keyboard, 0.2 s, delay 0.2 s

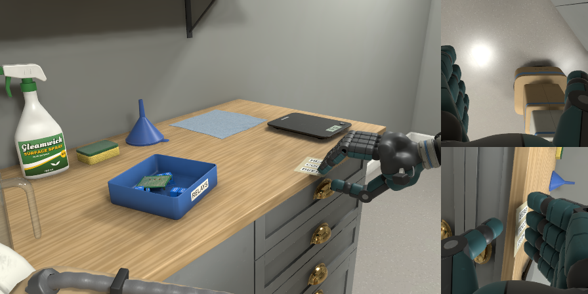R 259 375 793, -82 38 42, -34 -92 17, 34, tips 0 -32 180, 43 28 183, 14 28 183, -14 28 183, -43 28 183. L -123 394 112, 0 100 0, -3 0 100, 156, tips 0 97 180, 43 -93 183, 14 -93 183, -14 -93 183, -43 -93 183. Camera 382, -1 36 93, 100 3 0

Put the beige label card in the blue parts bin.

R> a9 f1 w5 x11 thumb 0 1 0 index 0 -2 0 middle 0 -2 0 ring 0 -2 0 little 0 -2 0
